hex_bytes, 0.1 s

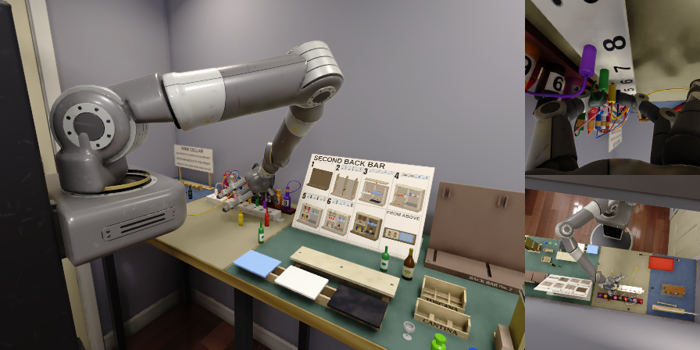R -51 363 1033, -38 77 51, -81 -1 -59, 16, tips 0 -21 158, 30 125 157, 0 18 160, -30 125 157. Base. Camera 1275, 0 25 97, 100 -1 0

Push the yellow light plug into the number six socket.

800800800800800800EF880083F8038008008008007C27FF800800800800800800
